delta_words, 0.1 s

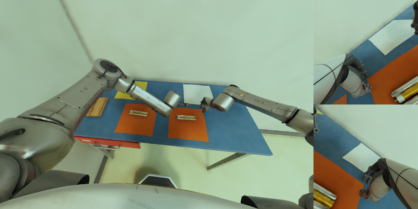R 343 621 471, 0 100 2, 12 -2 99, 23, tips 15 31 134, 25 70 135, 6 71 135, -11 71 131. L 114 621 495, 1 100 2, -11 2 -99, 20, tips 16 -34 134, 25 -69 135, 7 -72 135, -11 -72 131. Base. Head 6 50. Camera 794, 0 77 64, 100 0 0

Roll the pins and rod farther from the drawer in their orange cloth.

R right 1 down 4 tipaway 0 open 1t500499500i500500500m500500500r500500500 L left 2 down 2 away 2 tipaway 0 open 4t499503500i500498500m499501500r500500500 B500500500 E500500
